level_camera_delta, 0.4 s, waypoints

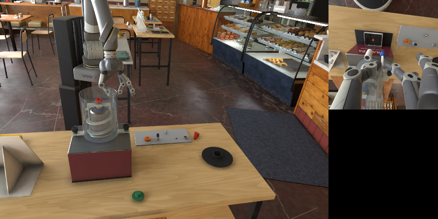R -222 488 1070, 6 98 -17, 97 -2 24, 4, tips 0 -16 175, 30 95 176, 0 11 177, -30 95 175. Base. Camera 787, 3 47 88, 100 -6 0

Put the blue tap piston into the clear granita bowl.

R450481466501504501496t500506498i500500500m500490496r500500500 B500500500
